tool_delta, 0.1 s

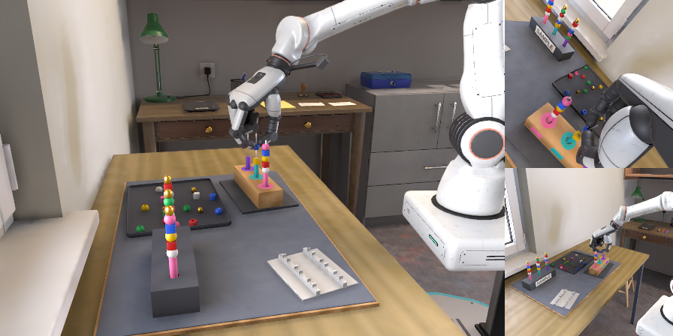R 7 298 997, 0 100 0, -84 0 -54, 0, tips 25 51 155, 26 82 157, 9 63 93, -14 60 83, -30 58 75. Base. Camera 427, 0 33 94, 100 0 0

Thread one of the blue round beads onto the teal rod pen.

R500500518500500500501t501504498i500497499m500500500r500500500l501500500 B500500500
